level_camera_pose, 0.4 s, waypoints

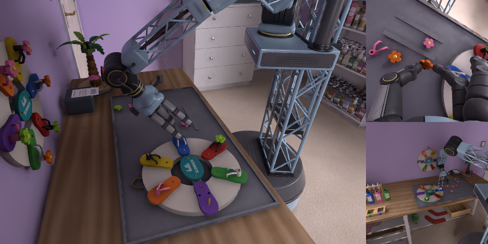R -62 511 746, 48 84 26, 65 -13 -75, 24, tips 0 -24 175, 30 108 170, 0 23 178, -30 108 169. Camera 579, 0 57 82, 100 -1 0
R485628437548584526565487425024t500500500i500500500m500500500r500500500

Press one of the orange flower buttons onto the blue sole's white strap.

R479629439575563520540481411009t500502500m500496499
